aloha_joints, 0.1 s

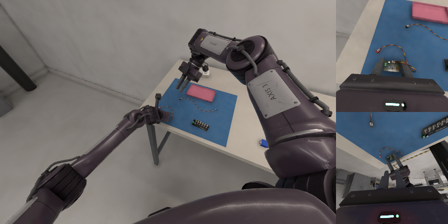R joints 98 22 -142 31 -56 81 11, 633 -271 159, -14 58 -80, -97 -24 0, 18. L joints 48 0 -67 60 -25 -36 -123, 614 -176 16, 53 -45 -72, -65 -76 0, 44. Torso joints 777. Camera 130 -28 632, 61 -22 -77, -34 -94 0
[0.838, -0.008, -1.161, 1.046, -0.436, -0.631, -2.145, 0.40, 1.707, 0.378, -2.480, 0.547, -0.983, 1.421, 0.200, 0.16, 0.777]

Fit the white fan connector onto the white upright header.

[0.839, -0.009, -1.161, 1.039, -0.440, -0.624, -2.148, 0.60, 1.706, 0.376, -2.482, 0.544, -0.980, 1.424, 0.203, 0.16, 0.777]
